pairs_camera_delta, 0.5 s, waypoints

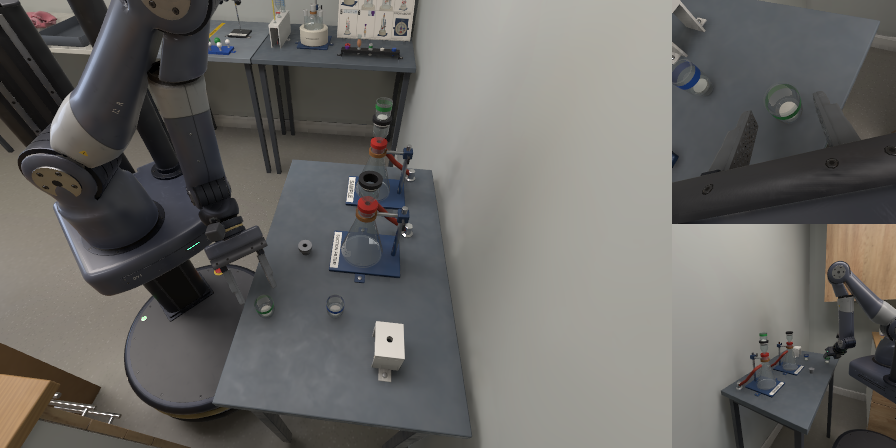R -163 135 623, 41 91 7, -84 40 -35, 58. Camera 627, 1 -66 -75

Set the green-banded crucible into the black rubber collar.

position x=+18 y=+38 z=+4 rotation rx=+0.0 ry=+0.0 rz=+0.0
